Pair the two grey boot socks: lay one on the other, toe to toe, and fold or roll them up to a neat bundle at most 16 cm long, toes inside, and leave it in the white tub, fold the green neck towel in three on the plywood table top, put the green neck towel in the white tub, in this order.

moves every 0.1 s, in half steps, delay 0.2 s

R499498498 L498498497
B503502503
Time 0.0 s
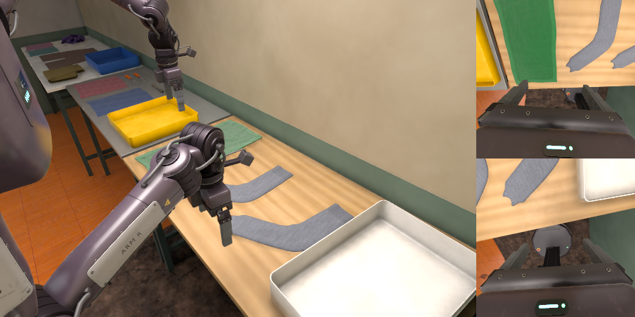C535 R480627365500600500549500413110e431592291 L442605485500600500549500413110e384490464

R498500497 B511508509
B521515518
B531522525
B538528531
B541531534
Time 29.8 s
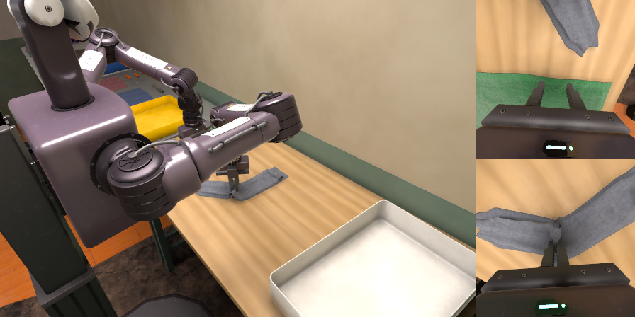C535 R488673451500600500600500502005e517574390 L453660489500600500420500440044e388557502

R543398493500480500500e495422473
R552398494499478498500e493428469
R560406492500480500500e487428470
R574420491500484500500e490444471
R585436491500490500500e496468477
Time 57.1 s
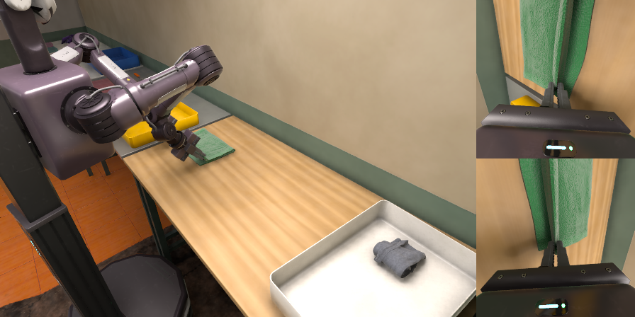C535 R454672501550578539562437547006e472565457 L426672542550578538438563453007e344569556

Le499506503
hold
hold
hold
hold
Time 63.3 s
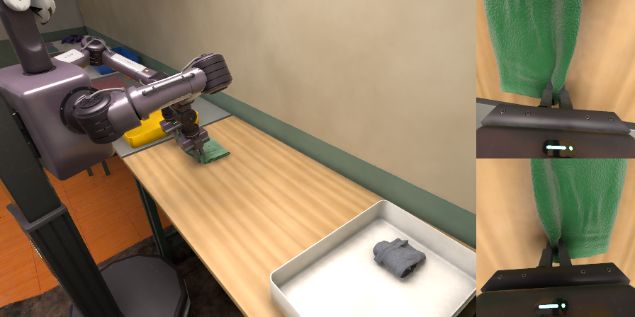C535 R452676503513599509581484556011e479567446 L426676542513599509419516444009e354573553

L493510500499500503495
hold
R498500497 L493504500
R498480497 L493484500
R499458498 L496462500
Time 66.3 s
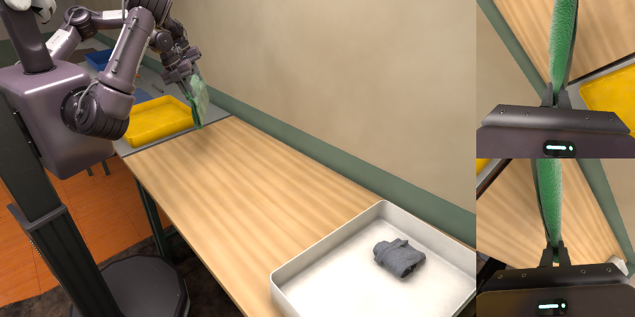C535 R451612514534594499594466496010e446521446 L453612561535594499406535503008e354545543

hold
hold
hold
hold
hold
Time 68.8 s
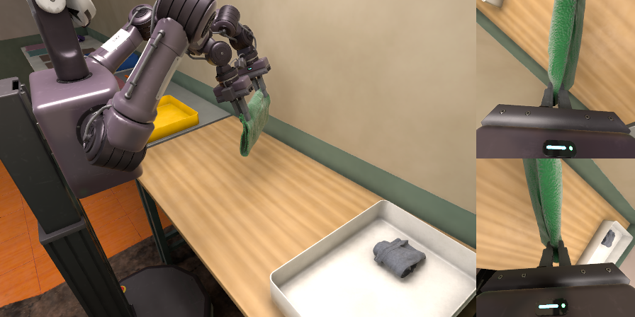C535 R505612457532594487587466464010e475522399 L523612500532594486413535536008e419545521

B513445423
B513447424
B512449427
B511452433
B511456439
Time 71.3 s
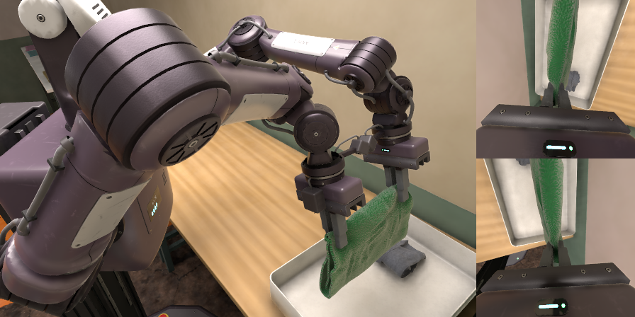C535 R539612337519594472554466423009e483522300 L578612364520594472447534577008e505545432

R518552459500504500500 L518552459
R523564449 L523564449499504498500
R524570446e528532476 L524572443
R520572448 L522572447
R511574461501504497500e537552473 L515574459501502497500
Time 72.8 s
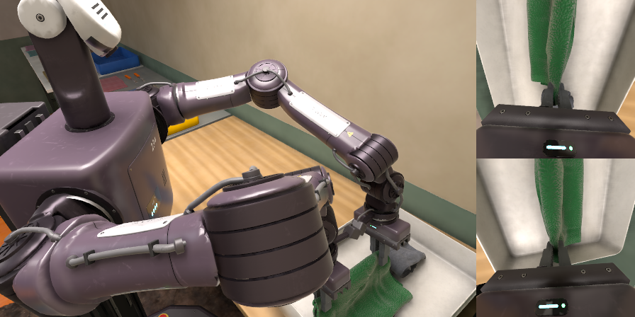C535 R536661337509598485554483418009e503550291 L575661363510598485446518582008e514567420

R478540529508500505500 L477540532509500507500
R482534525508500505500 L482534525505500504500
R484528519505498504531 L486528520504498502532
R489518513504498502500e504510511 L489516513504498502500
R493506509 L492504510
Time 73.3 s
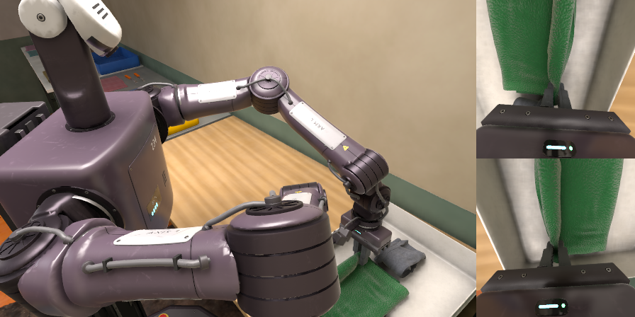C535 R530672345504600494555493417009e506559292 L570672372504600493445508583008e514571421

hold
L497500502
hold
hold
hold
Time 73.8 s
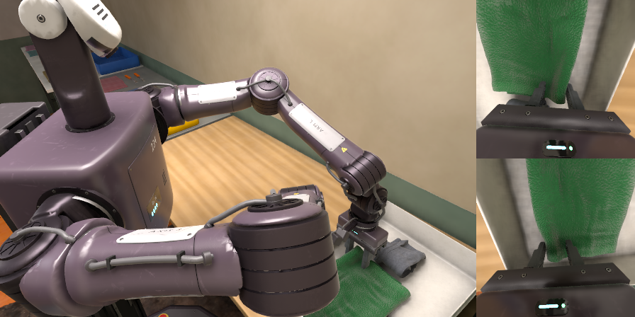C535 R529674347503600495555494417040e507560294 L569674373503600495445506583040e514572422

hold
hold
R497482499 L497480499
R497460499 L497460499
R496442500 L497442502e495464503
R493432504500500500520 L493432504500500500520
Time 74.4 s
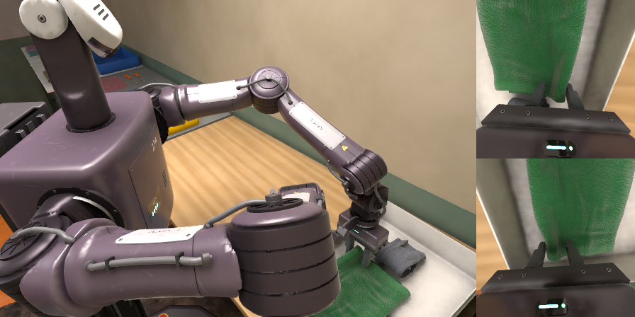C535 R529671347503600495555494417040e506560293 L569671373503600495445506583040e514571422

R492424510 L490422511503500501500
R489420513503500501540 L486420515504500502540
R486416520504500502540e480460493 L486416520504500502540
R485416521503500505540e479458501 L485416521504500502540
R483418522503500505535e479464501 L483418522504500502532
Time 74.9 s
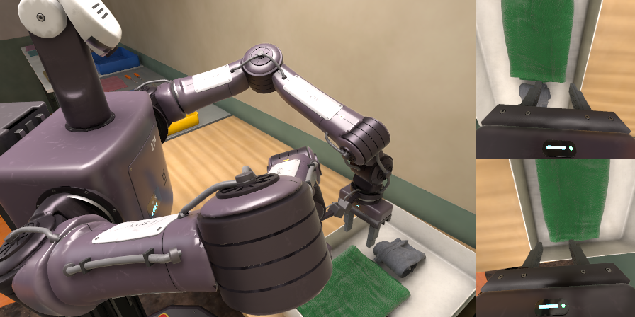C535 R527651349503600497555496417060e502550289 L567651376503600497445504583062e512559426

R484426519504500502530e481470500 L484424519504500502526
R488444514 L488444514502500503500
R493462509501500502500 L492462510
R496482505 L496482505501500502500
hold
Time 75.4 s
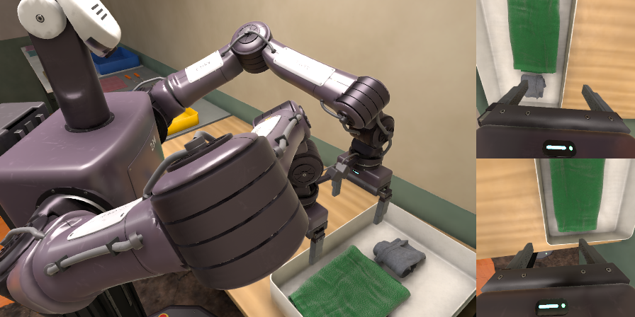C535 R524632354501600500555499417100e496540289 L564632381501600499445501583110e507547429

hold
hold
hold
hold
hold
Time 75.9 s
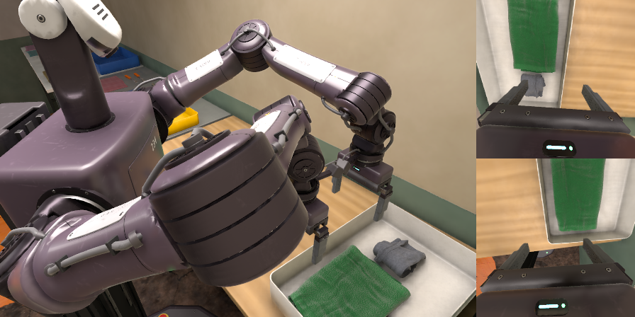C535 R524631355500600500555500417110e496539289 L564630381500600500445500583110e506546429

hold
hold
hold
hold
hold
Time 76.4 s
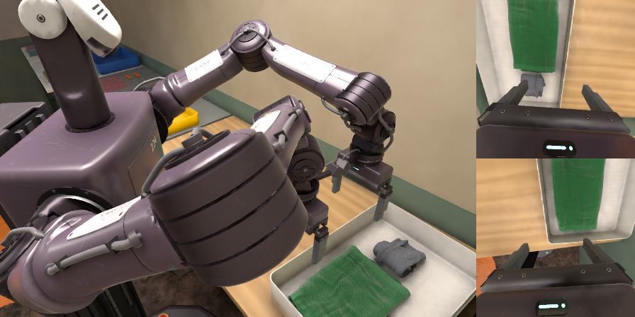C535 R524631355500600500555500417110e496539289 L564630381500600500445500583110e506546429

done
